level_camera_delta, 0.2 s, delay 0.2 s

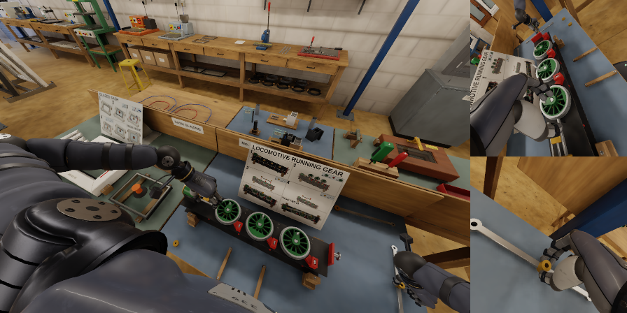R 615 749 34, 0 100 0, 88 0 -48, 13, tips 15 31 124, 24 59 126, 7 59 125, -10 40 60, -21 40 55. L -105 543 265, 0 100 0, -96 0 28, 51, tips 15 -14 124, 24 -80 125, 7 -80 125, -10 -40 66, -21 -39 60. Base. Camera 770, 0 74 67, 100 0 0

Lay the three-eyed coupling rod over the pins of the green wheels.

R480461510500492500487t502513496i498492497m500496498r500501497l500501498 L500500500500500500499t500501500i500500500m500499500r500500500l500500500 B500500500
